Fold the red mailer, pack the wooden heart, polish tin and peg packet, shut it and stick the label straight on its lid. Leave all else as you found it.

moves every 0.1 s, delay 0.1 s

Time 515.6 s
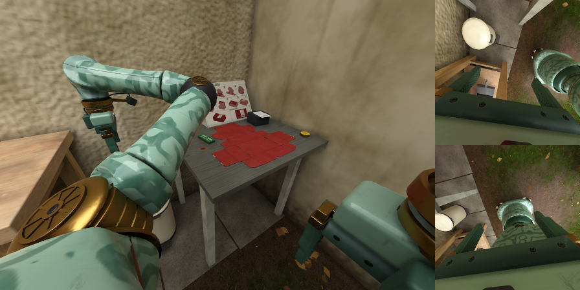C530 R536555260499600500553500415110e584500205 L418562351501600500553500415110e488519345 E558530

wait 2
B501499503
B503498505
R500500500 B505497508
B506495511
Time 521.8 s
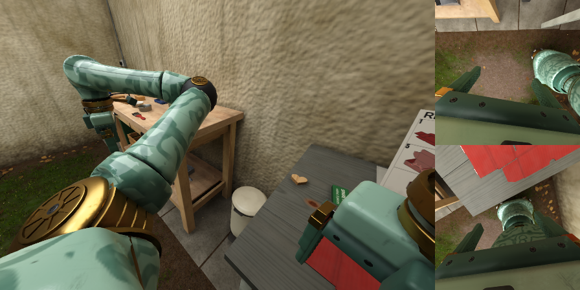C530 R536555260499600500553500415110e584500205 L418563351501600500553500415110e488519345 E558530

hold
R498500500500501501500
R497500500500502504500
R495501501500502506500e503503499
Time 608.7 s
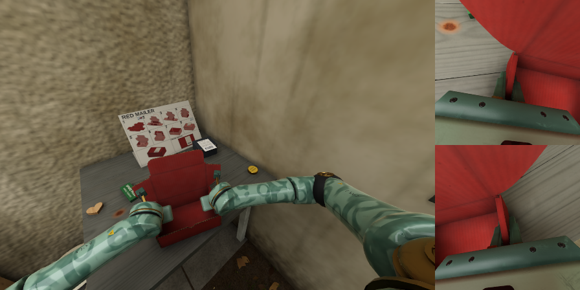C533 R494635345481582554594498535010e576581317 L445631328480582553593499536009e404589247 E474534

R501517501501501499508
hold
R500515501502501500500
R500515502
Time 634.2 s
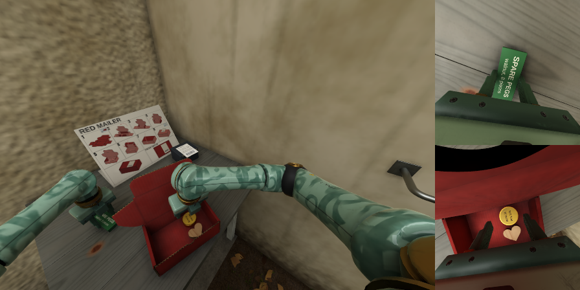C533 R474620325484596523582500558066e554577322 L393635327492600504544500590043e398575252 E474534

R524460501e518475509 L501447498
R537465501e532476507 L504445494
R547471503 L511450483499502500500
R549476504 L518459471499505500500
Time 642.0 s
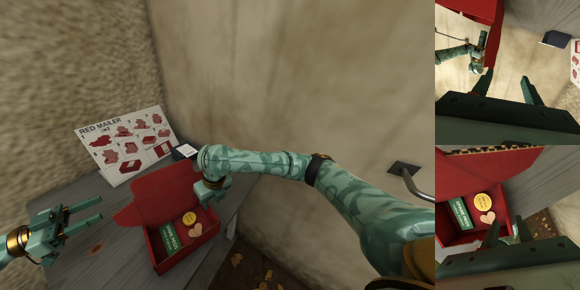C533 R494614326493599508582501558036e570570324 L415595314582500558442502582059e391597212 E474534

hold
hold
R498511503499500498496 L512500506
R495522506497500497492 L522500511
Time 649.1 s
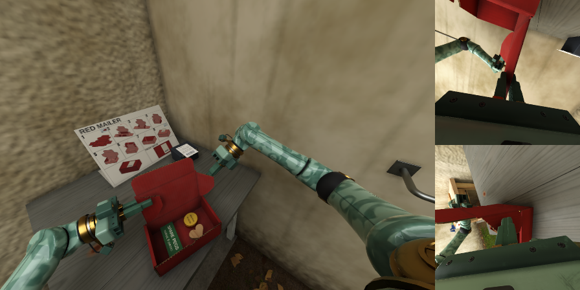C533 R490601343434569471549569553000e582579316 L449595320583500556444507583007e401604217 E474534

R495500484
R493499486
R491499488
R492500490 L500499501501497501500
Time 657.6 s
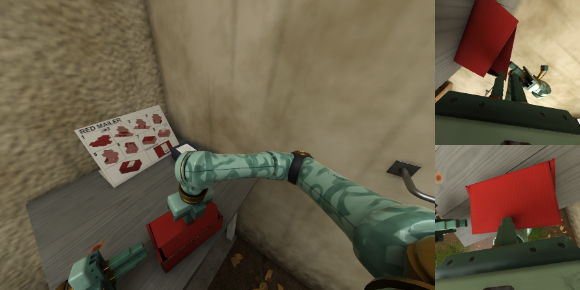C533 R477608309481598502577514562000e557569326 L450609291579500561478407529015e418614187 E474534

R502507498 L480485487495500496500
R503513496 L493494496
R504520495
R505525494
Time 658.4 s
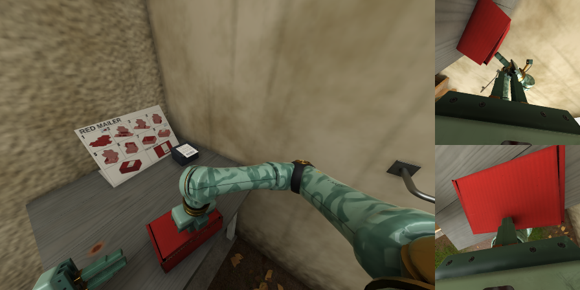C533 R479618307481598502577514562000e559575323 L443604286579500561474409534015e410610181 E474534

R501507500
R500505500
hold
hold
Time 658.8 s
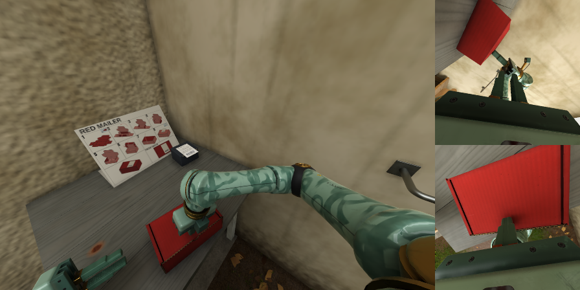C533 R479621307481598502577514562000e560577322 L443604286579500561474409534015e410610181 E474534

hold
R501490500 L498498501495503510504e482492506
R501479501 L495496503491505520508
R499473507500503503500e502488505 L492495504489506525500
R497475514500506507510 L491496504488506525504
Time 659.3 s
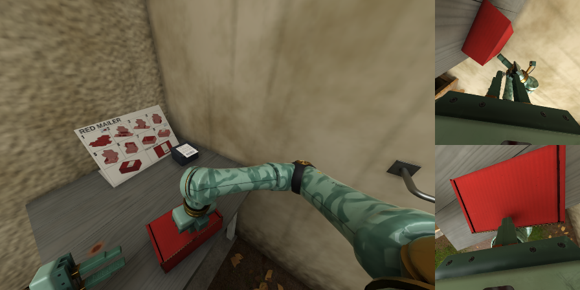C533 R479616307481598502577514562000e559574324 L442603287580515558488409540023e403606183 E474534

R497485527500510513507 L492496503488506524500
R495494538500514518500 L491496503488506525504
R495499544500516520505 L492496503489505525500e474472535
R495500547500516521507 L491497504489505524503e480474539
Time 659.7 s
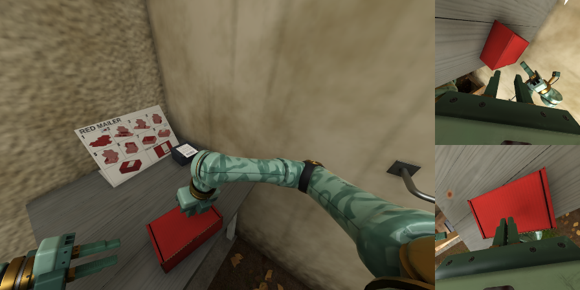C533 R477610317465594506582527551004e567576322 L439602289573551545523419554031e386593195 E474534

R496500547500516521500 L492498504488506524500e485475542
R496499547500517521503 L492499505488506524500e490474545
R496499547500517522500 L494499506489506524500e495474547
R496499547501517522503 L494500507489506524500e499474548
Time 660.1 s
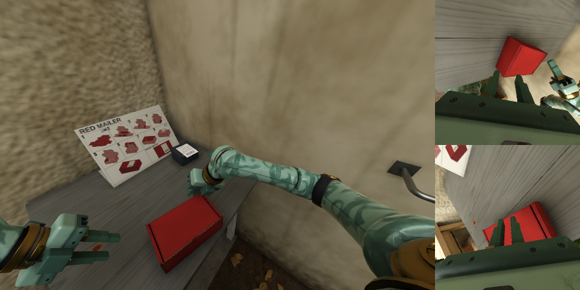C533 R475610337442580516580552531014e577583316 L435601291552580529553443563034e379582212 E474534

R497499548501517521500 L495501507488506524500e503473549
R498498547500517521503 L496501508488506524500e507471548
R498498548500517522500 L497502509488506525500e511469548
R499498548501517522504 L497502508490505523500e514471543
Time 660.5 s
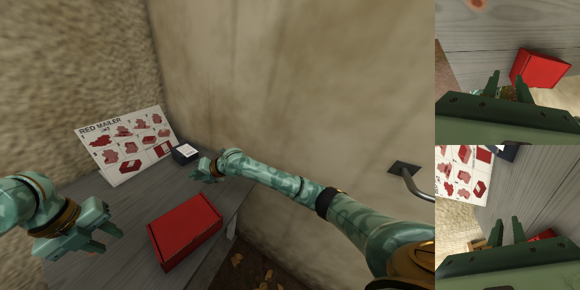C533 R474610356427560531566574512020e579590310 L433601294522597511572476565034e380571231 E474534

R500498547501517521500 L498501505494503515500
R500498548500518522503
R500498548500518522500
R501500547500518521503
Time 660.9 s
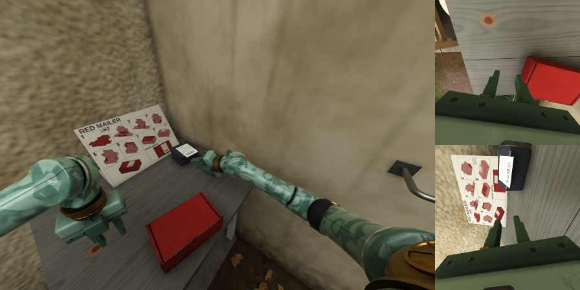C533 R473609376422537550542591498027e574597305 L432602296500600500578500563034e384562243 E474534

R502504543500517521500
R502510537500516520500
R501521524500511512500
R499530513
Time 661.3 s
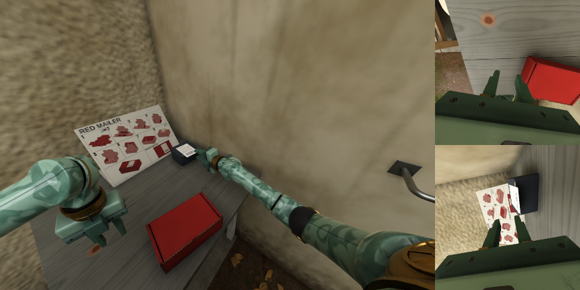C533 R473611394428515568513599491030e561602303 L432602296500600500578500562034e384562243 E474534

R500522506501501501500
hold
hold
hold
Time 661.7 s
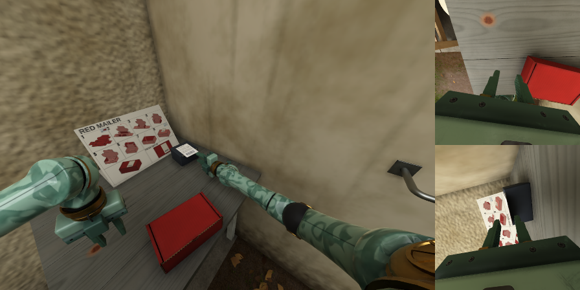C533 R474619398430512571508599492030e559600305 L432602296500600500578500562034e384562243 E474534

hold
hold
hold
R489503509499500500496
R479506518499500500494
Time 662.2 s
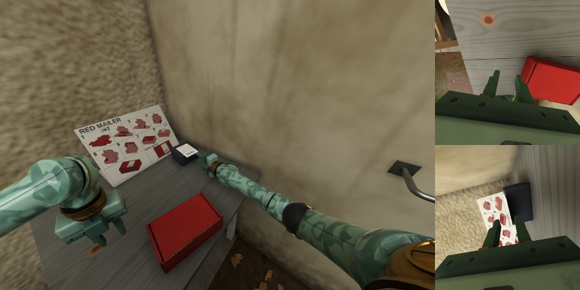C533 R473619398430512571508599491028e559600305 L432602296500600500578500563034e384562243 E474534

R475505523
R478504521
R488499514500500500500
hold
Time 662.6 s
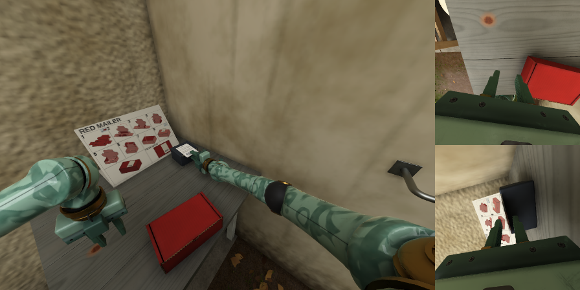C533 R464621407431512571508599492024e546588315 L432602296500600500578500563034e384562243 E474534

hold
hold
hold
R500500499500500500476
hold
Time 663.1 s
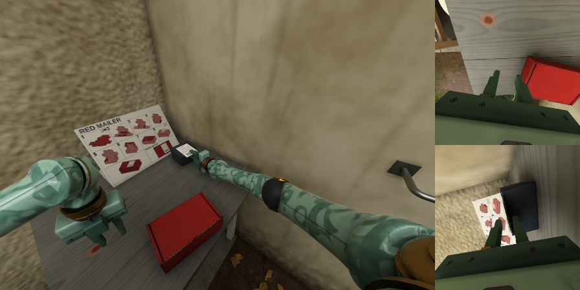C533 R464621408431512571508599491024e543586316 L432602296500600500578500562034e384562243 E474534

hold
R500501500
hold
hold
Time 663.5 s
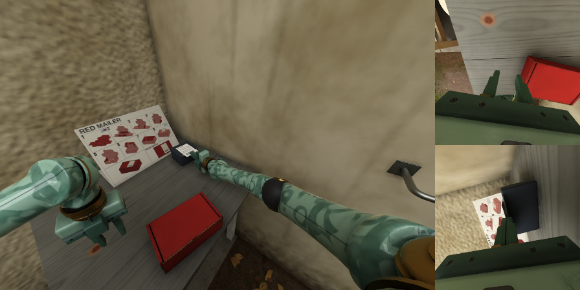C533 R464620408431511571508599492000e543586317 L432602296500600500578500562034e384562243 E474534

R500500499
R504496496
R508488492
R511476489
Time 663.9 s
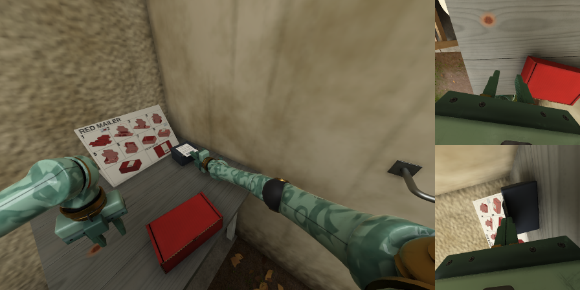C533 R464620407431512571508599492000e545586316 L432602296500600500578500563034e384562243 E474534

R512466490
R512466490501500500500
R513466489e510518482
R517466485
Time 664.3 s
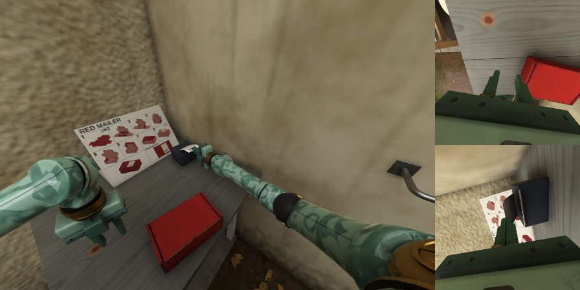C533 R468609403430513570509599491000e553596309 L432602296500600500578500562034e384562243 E474534

R519467482
R512480487
hold
R499499500500500500500
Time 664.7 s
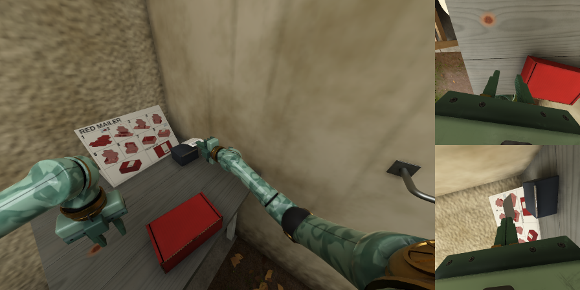C533 R474598398430512571509599491000e557602303 L432602296500600500578500562034e384563243 E474534

hold
hold
hold
hold
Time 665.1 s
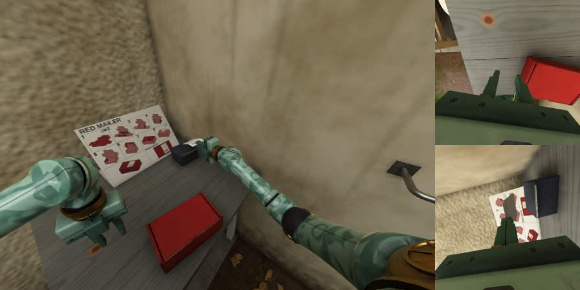C533 R474597397430512571509599491000e558602303 L432602296500600500578500562034e384563243 E474534

hold
R499500499
hold
hold
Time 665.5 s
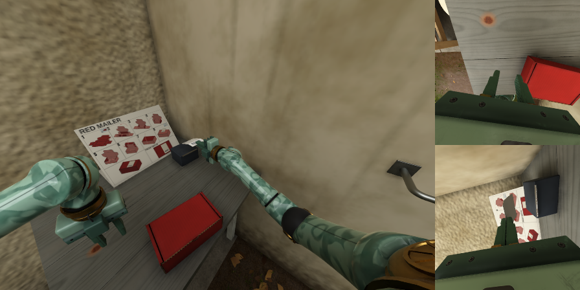C533 R474597397430512571509599491000e557602303 L432602296500600500578500562034e384563243 E474534

hold
B497502495
B488505481
B477510463
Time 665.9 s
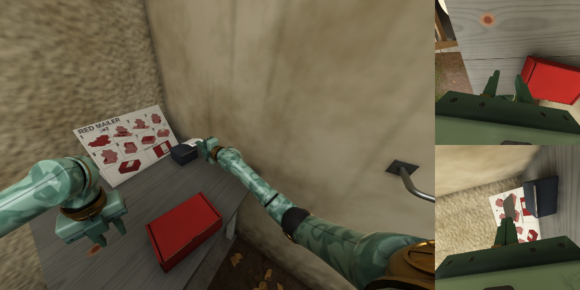C533 R474598397430513571509599491000e557602303 L432602296500600500578500562034e384562242 E474534

B470514452
R502497497 B471514453
B478510465
L499501502 B489505483
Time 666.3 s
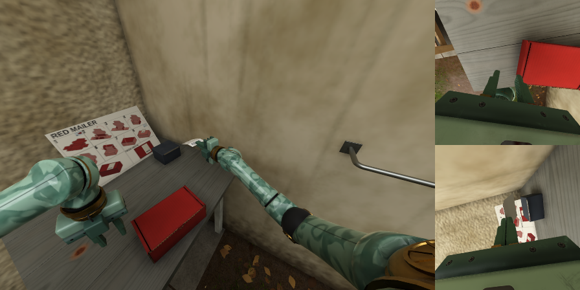C533 R474597398430512571508599491000e556602306 L432602296500600501578500563034e383563244 E474534

hold
hold
hold
hold
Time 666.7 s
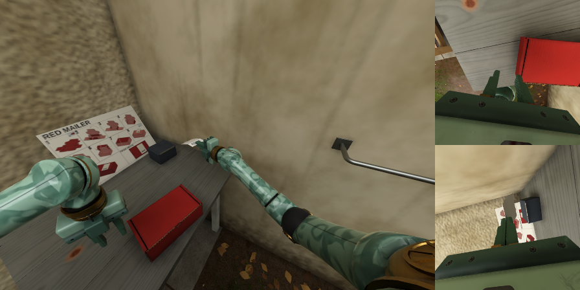C533 R474598397430512571509599491000e557602303 L432602296500600500578500563034e384563243 E474534

hold
hold
R499501483
R498502466500499500500
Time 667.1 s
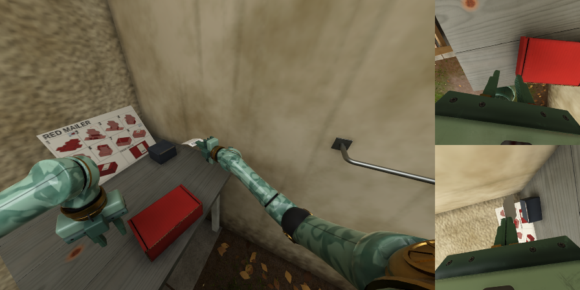C533 R474598397430512571509599491000e557602303 L432602296500600500578500562034e384563243 E474534

R498503455
R498503452
R498504451
R498504449500499500500
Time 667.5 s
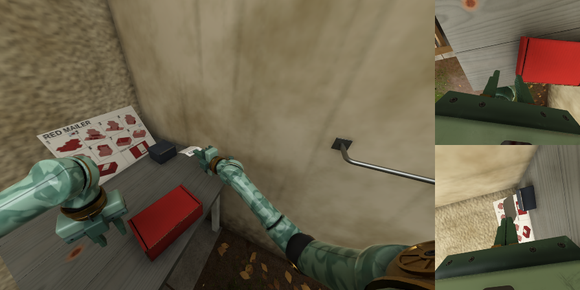C533 R473599378430513570509599491000e557611289 L432602296500600500578500562034e384563243 E474534

R498503448
R497503450501499500500
R497504449e502510457
R497505449500499500500e503508456
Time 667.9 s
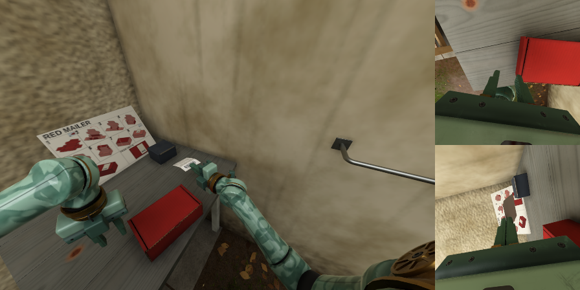C533 R472600357429512569509599492000e556619271 L432602296500600500578500563034e384563243 E474534

R496505449
R495506450500498500500 L499499502500499500500
R491509454 L492500514500495500500
R488514459 L487501528500492500500
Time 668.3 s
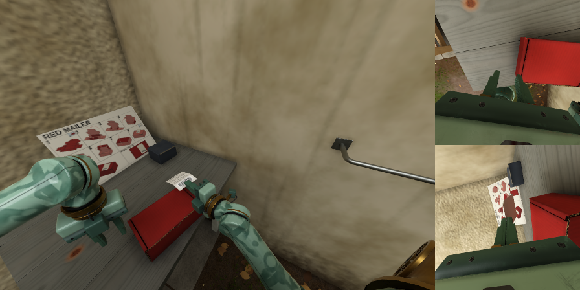C533 R471602337428512568509599492000e557621252 L432602297500600500577500563034e384562244 E474534

R485517465e495496464 L491502540500490500500
R485518472e499496476 L500502544500491500500
R490512484e501498489 L513503541
R497504494 L521503532
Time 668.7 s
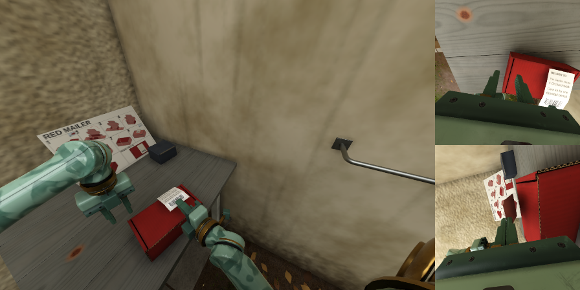C533 R465609323427512568509599492000e555620237 L429603313501600499568500573034e390562251 E474534

R500500499 L516502519501500501500
L506500506
hold
hold
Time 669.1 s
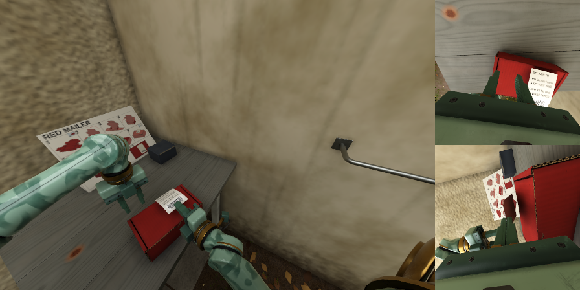C533 R464610322427512568509599492000e555619237 L434604320500600499568501573034e398562258 E474534

hold
hold
hold
R500506494 L512504512
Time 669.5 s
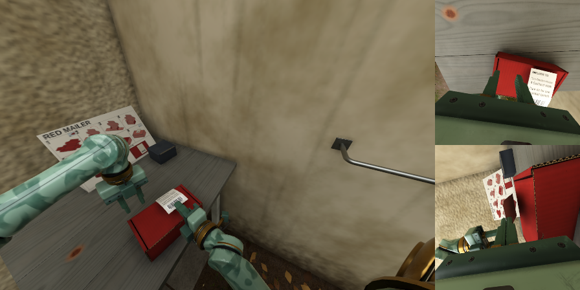C533 R464610322427512568509599492000e556619237 L434604320500600500568500573034e398562258 E474534

R500512489500499500500 L524509525e531507520
R502516490 L533512533e543508525
R503515495 L533515533
R502510497 L526523525
